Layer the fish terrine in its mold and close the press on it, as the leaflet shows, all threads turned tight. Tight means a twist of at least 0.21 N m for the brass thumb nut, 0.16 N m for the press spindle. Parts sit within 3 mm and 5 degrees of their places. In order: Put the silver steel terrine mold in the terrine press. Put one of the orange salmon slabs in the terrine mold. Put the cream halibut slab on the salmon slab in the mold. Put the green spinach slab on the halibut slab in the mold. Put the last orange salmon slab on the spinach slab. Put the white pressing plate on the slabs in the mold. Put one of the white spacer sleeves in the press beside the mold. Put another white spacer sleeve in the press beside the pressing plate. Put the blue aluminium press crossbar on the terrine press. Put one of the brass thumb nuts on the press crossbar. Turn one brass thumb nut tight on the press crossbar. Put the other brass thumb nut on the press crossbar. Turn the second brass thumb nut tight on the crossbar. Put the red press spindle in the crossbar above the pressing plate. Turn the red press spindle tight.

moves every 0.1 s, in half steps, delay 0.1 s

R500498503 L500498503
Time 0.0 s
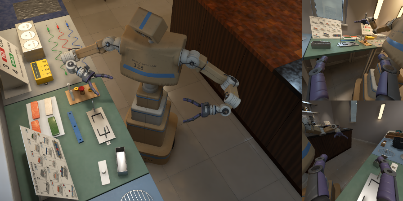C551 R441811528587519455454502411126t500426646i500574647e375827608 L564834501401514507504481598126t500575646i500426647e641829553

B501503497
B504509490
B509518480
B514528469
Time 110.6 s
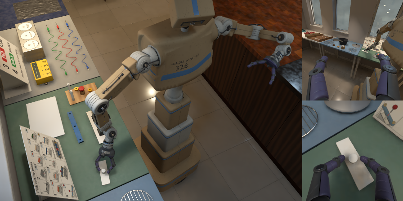C551 R445874421484577438403500525038t500472646i500527646e444764459 L662770519430514430429481568126t500575646i500426647e673766608

Rt500505500i500496500
hold
Rt500505500i500496500
Rt500505500i500496500
Rt500505500i500496500
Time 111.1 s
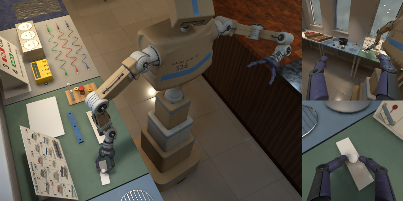C551 R445874421484577438403500525029t500478646i500523646e444764459 L662770519430514430429481568126t500575646i500426647e673766608

Rt500505500i500496500
Rt500505500i500496500
Rt500501500i500496500
Rt500507497i500490497
Rt500514494i500480492
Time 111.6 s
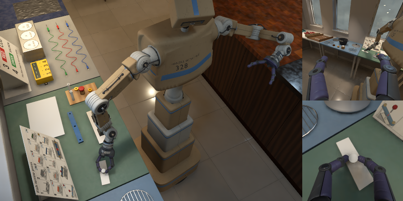C551 R445874421484577438403500525021t500482647i500520647e444764459 L662770519430514430429481568126t500575646i500426647e673766608

Rt500520491i500473487
Ri500473487
Ri500472487
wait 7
R499494502
R499482502
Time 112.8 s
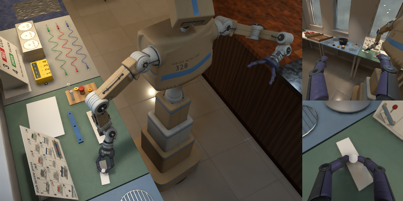C551 R445874421484577438403500525017t500484646i500518646e444764459 L662770519430514430429481568126t500575646i500426647e673766608

R499468502
R500462503
R502464501
R500476500
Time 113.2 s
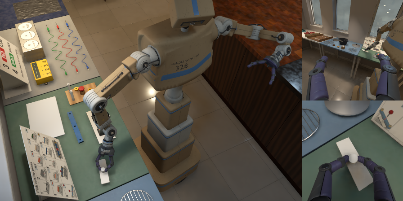C551 R445871421484577438403500525017t500484646i500518646e442760459 L662770519430514430429481568126t500575646i500426647e673766608

hold
hold
hold
R500486506500510500500
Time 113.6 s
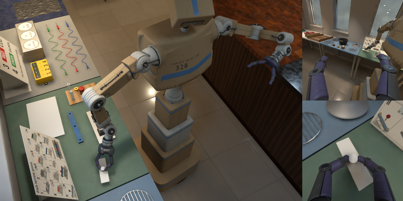C551 R445867420484577438403500525017t500484646i500518646e441757459 L662770519430514430429481568126t500575646i500426647e673766608

R501472511500522500500
R498456524498542499500
R496446536497554497500
R493444544495558496500
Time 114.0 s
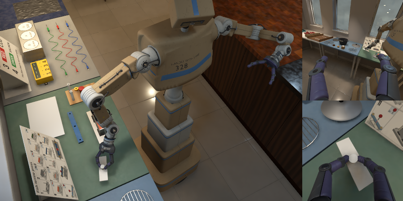C551 R445862423475577441408500539017t500484646i500518646e440754459 L662770518430514430429481568126t500575646i500426647e673766608

R494448547494554492500
R494450550493550489500
R492458546498544490500
R490466539502542491500
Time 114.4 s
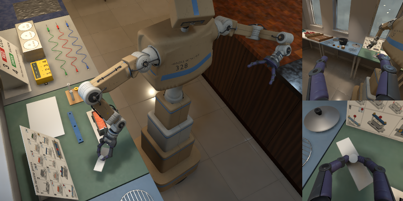C551 R444852432459577451429507570017t500484646i500518646e438746459 L662770519430514430429481568126t500575646i500426647e673766608

R487470534507540492500
R487472531508540494500
R484470537509548492500
R483462551510564485500
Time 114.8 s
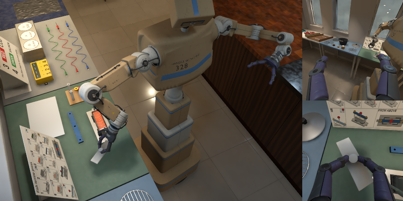C551 R443846440453581465451509587017t500484646i500518646e439745458 L662770518430514430429481568126t500575646i500426647e673766608

R481454565512578484500
R481454571513582488500
R482458574512584492500
R484464574511584499500
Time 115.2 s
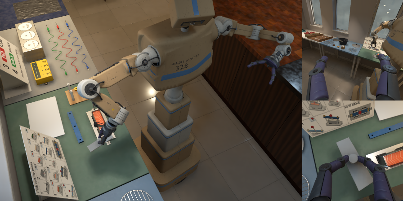C551 R440839450452587490491507599017t500484646i500518646e437739460 L662770519430514430429481568126t500575646i500426647e673766608

R484468574513584506500
R483470578516586512500
R482476579517584514500e500482503
R482482582517584517500e505480497
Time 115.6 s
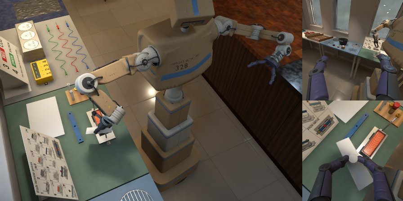C551 R437832465456586524547500588017t500484646i500518646e435734463 L662770519430514430429481568126t500575646i500426647e673766608

R480492585515584516500e505474497
R480504588512584510500
R478522587507584504500
R478550584503582500500 L497498503
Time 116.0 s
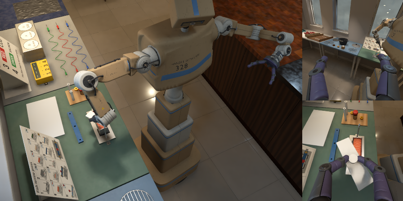C551 R433830485474577558591500541017t500484646i500518646e435728463 L662770518430514430429481568126t500575646i500426647e673766608

R480572572500570500500
R484586549498542499500
R491580526498518499500
R497562513
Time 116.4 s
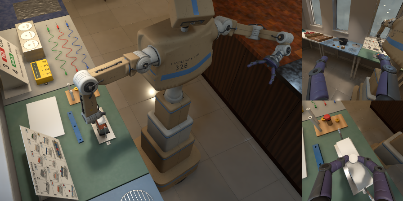C551 R430844499502576565600500496017t500484646i500518646e435735463 L662769519430514430429481568126t500575646i500426647e673766608

R500538506
R500514503499500502500
R500502503
hold
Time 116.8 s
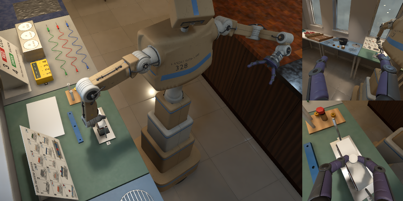C551 R430853500504576565600500493017t500484646i500518646e436744461 L662770518430514430429481568126t500575646i500426647e673766608

hold
hold
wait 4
R497502503
R496508502
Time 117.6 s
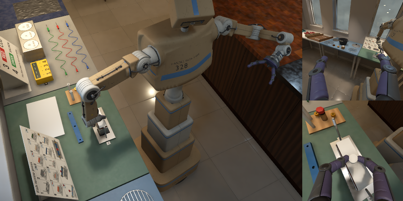C551 R430853501504576564600500493017t500484646i500518646e436744461 L662770519430514430429481568126t500575646i500426647e673766608

R496512502
R499510502
R500510503
R500510503
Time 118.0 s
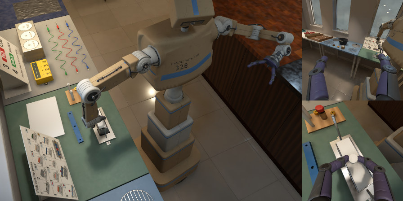C551 R430855501504576565600500493017t500484646i500518646e437746461 L662770519430514430429481568126t500575646i500426647e673766608

R500510503
R499508502
R499504502
hold
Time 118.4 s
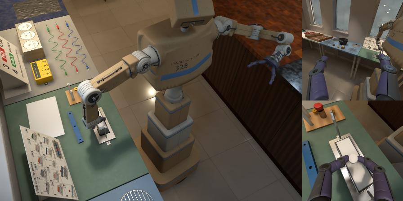C551 R430858501504576565600500493017t500484646i500518646e437748461 L662770519430514430429481568126t500575646i500426647e673766608

hold
Rt500510497i500485495
Rt500501500i500499500
Rt500498500i500502500
Rt500496500i500504500
